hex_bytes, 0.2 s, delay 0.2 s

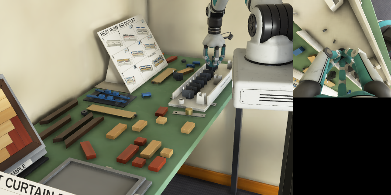R 301 621 1828, 0 100 -1, -44 -1 -90, 10, tips 0 -12 145, 12 -5 145, 7 11 146, -8 11 145, -11 -5 145. Base. Camera 688, -1 40 92, 100 3 0

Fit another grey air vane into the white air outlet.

7F6802836800800800F63800800800800800800800800800800800800800800800800800800
